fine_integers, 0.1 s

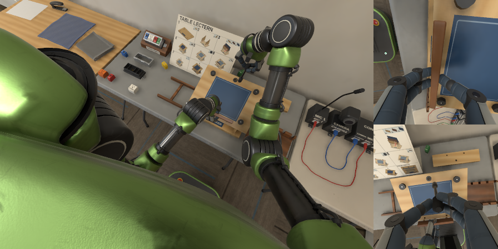R 618 58 1116, 31 -1 -95, -5 -100 -1, 6, tips 0 -12 143, 12 10 145, -12 13 145. L 476 88 905, 28 -23 -93, 96 -1 29, 7, tips 0 12 143, 12 -12 146, -12 -12 146. Base. Camera 86 31 1602, 35 20 -91, 50 -87 0
61803,5774,111569,31002,-763,4954,592,0,-1173,14321,1151,987,14487,-1152,1271,14534,47605,8823,90537,20044,19163,572,700,0,1171,14350,1151,-1234,14566,-1151,-1245,14561,0,0,0

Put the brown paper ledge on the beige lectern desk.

62631,8091,110798,30966,-215,5431,0,0,1547,12808,1152,-1700,12892,-1152,-1686,12770,47601,8789,90557,20047,19161,576,0,0,-1739,12640,1152,1625,12896,-1152,1610,12895,-6,1,1
